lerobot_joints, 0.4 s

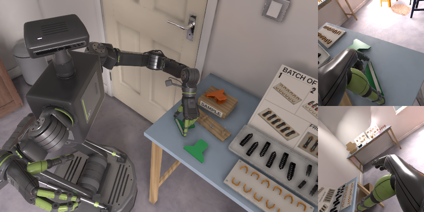R joints 120 132 -46 140 103 -71 99, 224 -405 336, 85 46 -27, 49 -87 6, 96, tips 15 -12 123, 21 106 124, 4 106 125, -13 107 122, -28 104 102. L joints 63 36 -53 98 89 -77 -4, 460 65 18, -23 -12 -97, -47 88 0, 70, tips 15 11 123, 15 -104 124, 6 -43 74, -10 -40 66, -21 -39 59. Torso joints 251. Base. Camera 447 -649 892, -8 68 -73, 98 17 5
{"right_j1.pos": 119.6, "right_j2.pos": 132.0, "right_j3.pos": -45.7, "right_j4.pos": 140.1, "right_j5.pos": 103.5, "right_j6.pos": -71.4, "right_j7.pos": 98.6, "right_grip.pos": 100, "right_thumb_x.pos": 14.9, "right_thumb_y.pos": -12.0, "right_thumb_z.pos": 123.1, "right_index_x.pos": 21.1, "right_index_y.pos": 105.6, "right_index_z.pos": 124.2, "right_middle_x.pos": 3.9, "right_middle_y.pos": 106.3, "right_middle_z.pos": 125.3, "right_ring_x.pos": -12.5, "right_ring_y.pos": 106.7, "right_ring_z.pos": 121.6, "right_little_x.pos": -28.2, "right_little_y.pos": 104.3, "right_little_z.pos": 102.2, "left_j1.pos": 63.0, "left_j2.pos": 35.6, "left_j3.pos": -52.9, "left_j4.pos": 98.3, "left_j5.pos": 88.5, "left_j6.pos": -77.1, "left_j7.pos": -3.6, "left_grip.pos": 73, "left_thumb_x.pos": 15.2, "left_thumb_y.pos": 11.0, "left_thumb_z.pos": 123.4, "left_index_x.pos": 14.7, "left_index_y.pos": -104.0, "left_index_z.pos": 124.2, "left_middle_x.pos": 6.4, "left_middle_y.pos": -43.2, "left_middle_z.pos": 73.7, "left_ring_x.pos": -9.7, "left_ring_y.pos": -40.3, "left_ring_z.pos": 65.9, "left_little_x.pos": -21.3, "left_little_y.pos": -38.7, "left_little_z.pos": 59.5, "t1.pos": 251.5, "forward.pos": 0.0, "left.pos": 0.0, "turn_left.pos": 0.0}

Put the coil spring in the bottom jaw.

{"right_j1.pos": 119.6, "right_j2.pos": 132.0, "right_j3.pos": -45.7, "right_j4.pos": 140.1, "right_j5.pos": 103.5, "right_j6.pos": -71.4, "right_j7.pos": 98.6, "right_grip.pos": 100, "right_thumb_x.pos": 14.9, "right_thumb_y.pos": -12.0, "right_thumb_z.pos": 123.1, "right_index_x.pos": 21.1, "right_index_y.pos": 105.6, "right_index_z.pos": 124.3, "right_middle_x.pos": 3.9, "right_middle_y.pos": 106.3, "right_middle_z.pos": 125.3, "right_ring_x.pos": -12.6, "right_ring_y.pos": 106.7, "right_ring_z.pos": 121.6, "right_little_x.pos": -28.2, "right_little_y.pos": 104.3, "right_little_z.pos": 102.2, "left_j1.pos": 62.5, "left_j2.pos": 36.8, "left_j3.pos": -52.4, "left_j4.pos": 99.3, "left_j5.pos": 89.1, "left_j6.pos": -77.3, "left_j7.pos": -3.9, "left_grip.pos": 73, "left_thumb_x.pos": 15.2, "left_thumb_y.pos": 11.0, "left_thumb_z.pos": 123.5, "left_index_x.pos": 14.8, "left_index_y.pos": -103.3, "left_index_z.pos": 124.4, "left_middle_x.pos": 6.4, "left_middle_y.pos": -43.2, "left_middle_z.pos": 73.3, "left_ring_x.pos": -9.8, "left_ring_y.pos": -40.4, "left_ring_z.pos": 66.0, "left_little_x.pos": -21.1, "left_little_y.pos": -38.6, "left_little_z.pos": 59.4, "t1.pos": 251.5, "forward.pos": 0.1, "left.pos": 0.0, "turn_left.pos": 0.0}
